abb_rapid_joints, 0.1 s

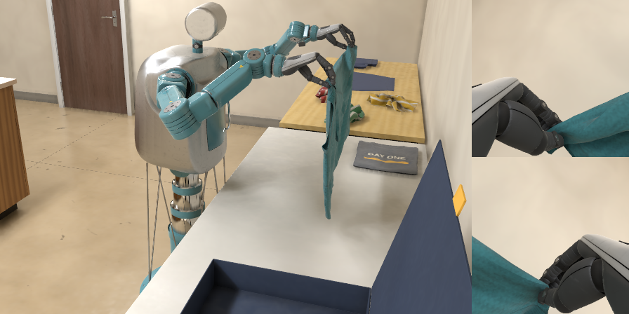R joints 88 66 -54 120 30 -60 58, 580 -302 536, 79 0 -61, 61 0 79, 0, tips 11 37 124, 21 51 125, 4 54 128. L joints 80 63 -43 120 30 -63 54, 576 304 537, 79 1 -61, -61 0 -79, 2, tips 11 -36 125, 22 -51 126, 5 -55 127. Torso joints 347. Base. Camera 745 -1740 890, -27 88 -39, 95 30 1
T_ROB_R: MoveAbsJ [87.7,65.7,-53.7,119.7,30.3,-60.2,58.1], vmax, fine, tool0;
T_ROB_R: g_MoveTo 0.5;
T_ROB_R: Set_thumb [11.0,36.8,124.3];
T_ROB_R: Set_index [20.7,50.6,125.0];
T_ROB_R: Set_middle [4.0,54.0,128.1];
T_ROB_L: MoveAbsJ [79.8,63.2,-43.4,120.4,30.2,-63.3,53.5], vmax, fine, tool0;
T_ROB_L: g_MoveTo 2.5;
T_ROB_L: Set_thumb [11.1,-35.9,124.9];
T_ROB_L: Set_index [22.1,-51.4,126.0];
T_ROB_L: Set_middle [4.7,-55.3,126.9];
Set_torso [346.6];
Set_base [0.0,0.0,0.0];

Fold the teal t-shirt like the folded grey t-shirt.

T_ROB_R: MoveAbsJ [87.7,66.3,-53.5,120.2,30.6,-60.1,58.3], vmax, fine, tool0;
T_ROB_R: g_MoveTo 0.0;
T_ROB_R: Set_thumb [17.9,68.0,110.5];
T_ROB_R: Set_index [19.2,33.2,116.7];
T_ROB_R: Set_middle [4.6,38.9,119.3];
T_ROB_L: MoveAbsJ [79.9,63.4,-43.2,121.0,30.2,-63.8,53.7], vmax, fine, tool0;
T_ROB_L: g_MoveTo 0.0;
T_ROB_L: Set_thumb [18.6,-68.7,109.9];
T_ROB_L: Set_index [18.4,-29.1,114.9];
T_ROB_L: Set_middle [4.9,-42.4,120.1];
Set_base [-7.3,-3.9,0.0];
